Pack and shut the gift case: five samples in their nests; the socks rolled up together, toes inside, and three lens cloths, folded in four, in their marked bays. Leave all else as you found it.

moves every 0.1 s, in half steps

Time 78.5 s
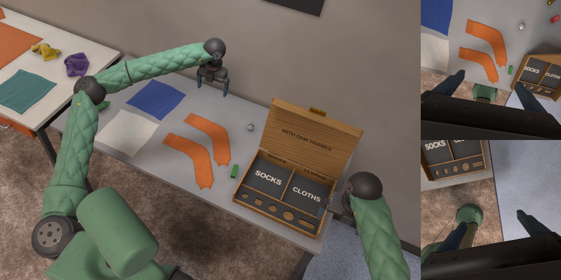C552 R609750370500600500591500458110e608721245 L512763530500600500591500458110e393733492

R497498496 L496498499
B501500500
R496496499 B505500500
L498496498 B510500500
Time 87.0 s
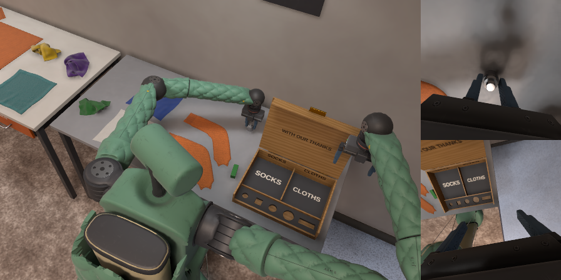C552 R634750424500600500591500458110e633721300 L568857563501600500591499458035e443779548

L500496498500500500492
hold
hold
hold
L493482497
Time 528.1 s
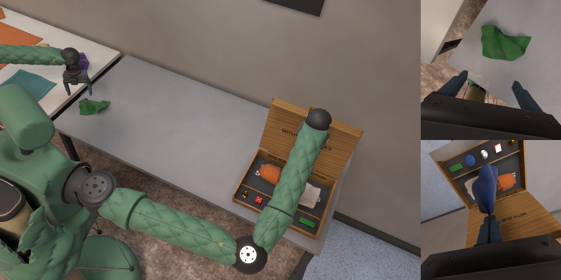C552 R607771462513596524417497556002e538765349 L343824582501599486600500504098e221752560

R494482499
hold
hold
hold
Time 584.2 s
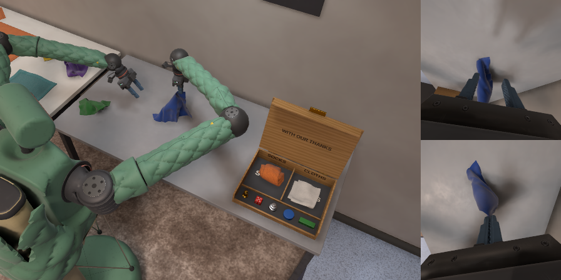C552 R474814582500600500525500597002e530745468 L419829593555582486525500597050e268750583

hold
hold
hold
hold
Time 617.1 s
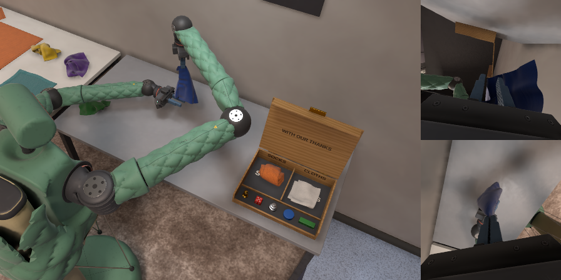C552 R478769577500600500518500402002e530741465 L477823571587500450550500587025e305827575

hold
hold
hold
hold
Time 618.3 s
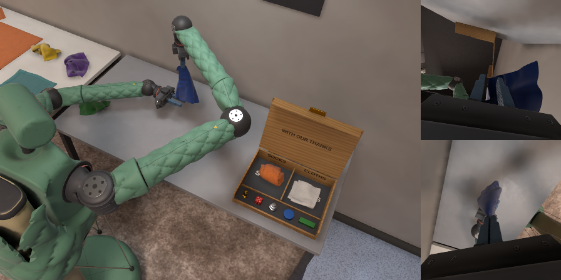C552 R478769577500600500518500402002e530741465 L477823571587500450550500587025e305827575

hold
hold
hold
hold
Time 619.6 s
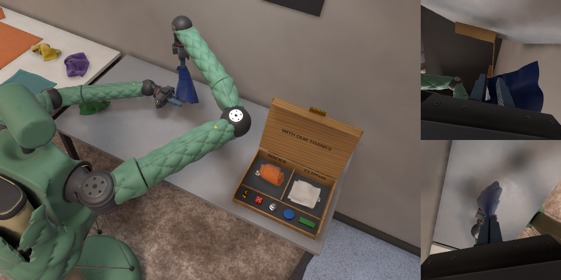C552 R478769577500600500518500402002e530741465 L477823571587500450550500587025e305827575

L498486498
L498484498500500500494
L498484498
L498484498
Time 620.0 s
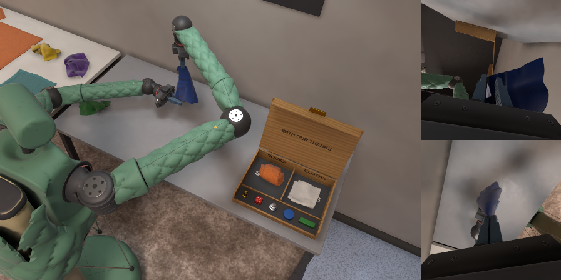C552 R478769577500600500518500402002e530741465 L477821571587500450550500587019e305825576

L498488500
L498490500
hold
hold
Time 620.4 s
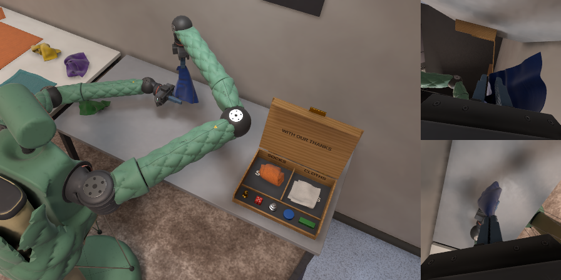C552 R478769577500600500518500402002e530741465 L477819571587500450550500587019e305825576

hold
hold
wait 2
L496496499500500498481
hold
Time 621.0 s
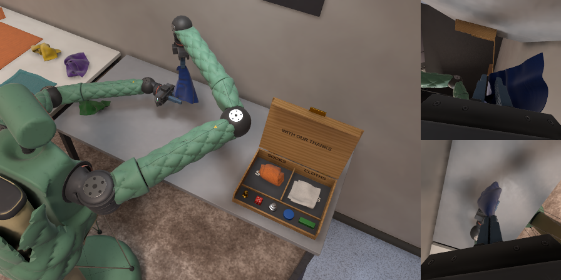C552 R478769577500600500518500402002e530741465 L477819571587500450550500587019e305825576

hold
hold
hold
hold
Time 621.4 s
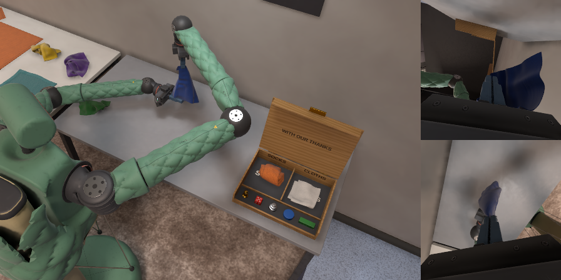C552 R478769577500600500518500402002e530741465 L477819571587499450550500587001e304825576

hold
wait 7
R496496499500504500500 L495496497
R496496499500512500500 L493494493500500502500
R495498497502522500500 L490492492
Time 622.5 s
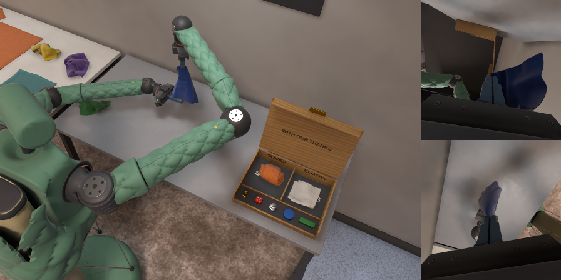C552 R478769577500600500514500401002e530741465 L476819570587500450550500587001e304825576

R495498495502528498500 L486490491
R497498495500534498500 L483490487502500502500
R497498496500536500500 L483488487
R495500497500538500500 L483488487502500502500
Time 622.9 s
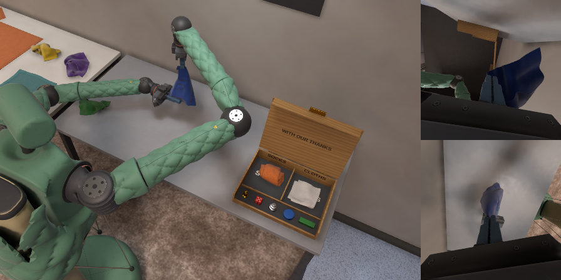C552 R477770577500600500494500400002e531741465 L474818568587501450550500587001e301823577

R495500495500538500500 L483490485500500502500
R495498495500536500500 L481488488500500502500
R497498495500538500500 L480488490
R495500495500538500500e495496507 L478488490502500502500
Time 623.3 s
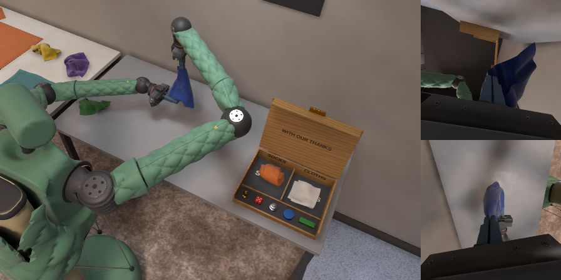C552 R477770576500600500468500405002e531740464 L471816566587502450550500587001e297821578

R494502493500538500500 L478490490503500504500
R494500493500538500500 L478488490503500505500
R494500491500538500500 L478490492504500509500
R494500491500536500500 L478490494504500509500
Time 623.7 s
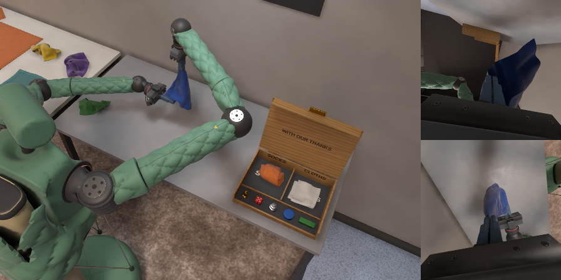C552 R477771575500600500440500420002e531739463 L466814564587507451549500587001e293815580

R494502491500536500500 L476492493506500509500
R494502493500538500500 L474492495506500511500
R494502491500538500500 L474490495506500511500
R494502489500538500500 L474490495506500511500e486456511
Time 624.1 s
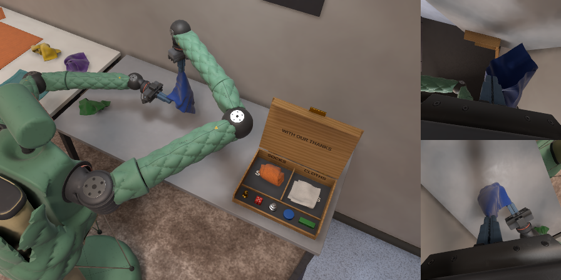C552 R476772573500600500421500438002e532739462 L462813563586515451549501587001e288805583

R494502489500538500500 L473490497506500509500e488454511
R494502489500538500500 L473488497504500509500e488456509
R493504487500538500500 L471488498504498511500e485458507
R493506485500536498500 L469488496507498513500e485452507
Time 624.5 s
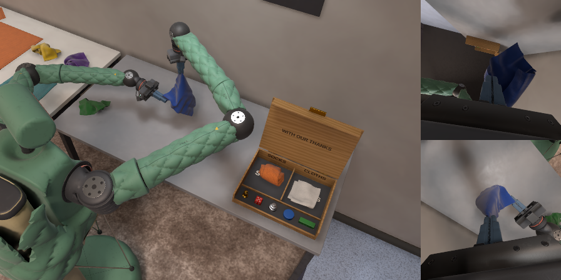C552 R475773571499600500407499462002e533738460 L457812563585523453548501588001e283794585

R492508483500536498500 L467488497510500516500
R490510480500538500500 L463486497513500522500
R489512476500538500500e503502495 L458486496514500530500
R488514474500536500500 L454484497517498531500
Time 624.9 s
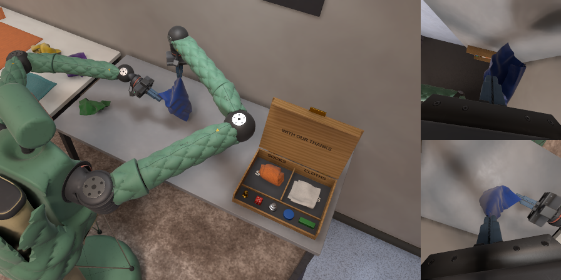C552 R474776567500600500401500488002e534738457 L449810563581539456548501588001e279775586

R488514470500538500500 L451480500517498533500
R488516470500538500500 L453482500517498531500
R488518470500536500500 L455480499517500531500
R485520468500532500500 L457480499517500533500e514394487
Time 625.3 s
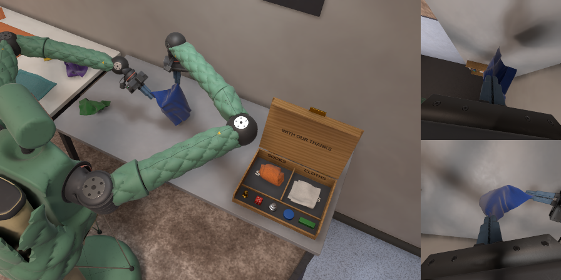C552 R472780561500600500401500515002e536739453 L440806563570561463546501589001e277749585

R487518468500526500500 L458478496517498533500
R487516468500520500500 L462476496517498533500
R487516468500514500500 L464478495517498535500
R486516470500510500500 L467478497517498535500
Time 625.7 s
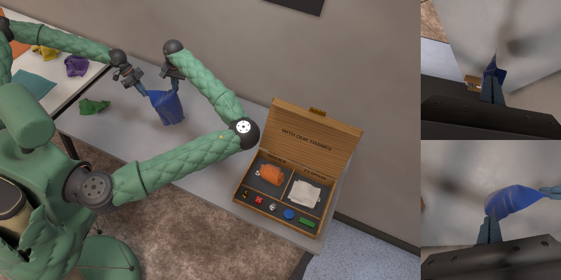C552 R469784555500600500405500530002e538740449 L432802562554580472545501589001e280727580

R486518470500510500500 L467476497517498535500
R486518470500512500500 L467474497517498533500e541420473
R485518468498510500500 L467474497517498533500e545426472
R487516468498510500500 L469472496517498531500
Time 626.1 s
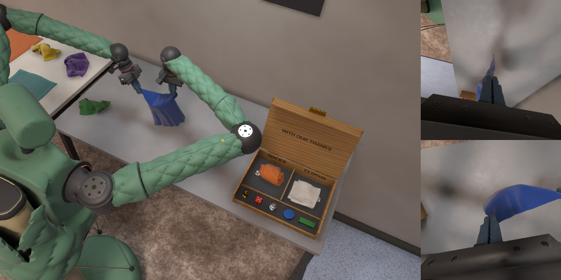C552 R467788550500600500407500537002e539742446 L426798562536592482543501590001e286709574

R488514472500508500500e503508495 L471476496516498529500
R490510480500506500500e502502498 L477480499513498522500
R491506486500504500500 L483486497507500515500
R493502493500504500500 L490492500504500507500
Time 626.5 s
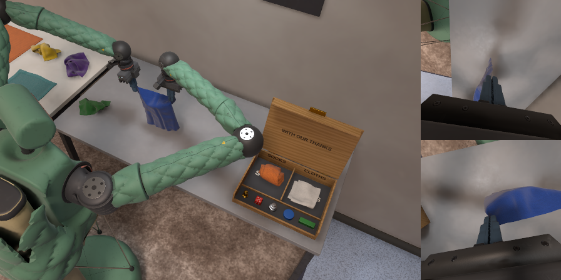C552 R466792545500600500409500541002e540742443 L421794562518598492542500591001e291698569

hold
hold
R498496498
hold
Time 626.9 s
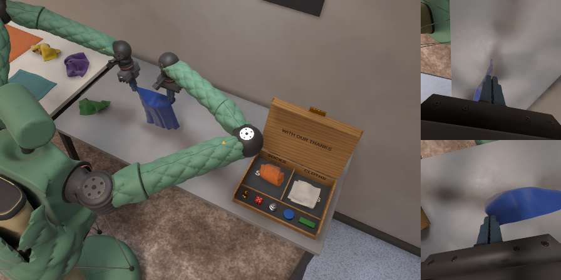C552 R465792544500600500409500542002e540742443 L421794562516598493542500591001e292698568

hold
L497498496
L497498496
hold
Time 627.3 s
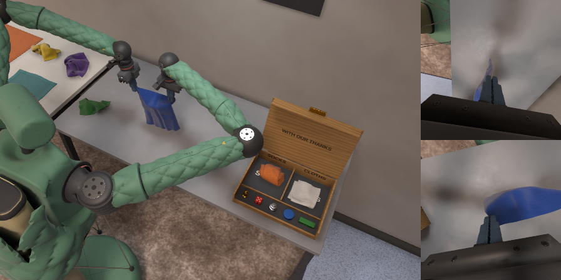C552 R465792544500600500409500542002e540742443 L421794561516598493542500591001e292698568

hold
hold
hold
hold
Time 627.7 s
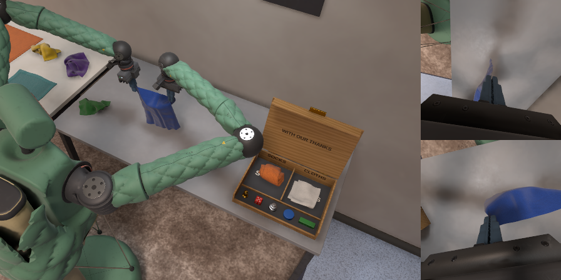C552 R465792544500600500409500542002e540742443 L421794561516598493542500591001e292698568

hold
hold
hold
hold
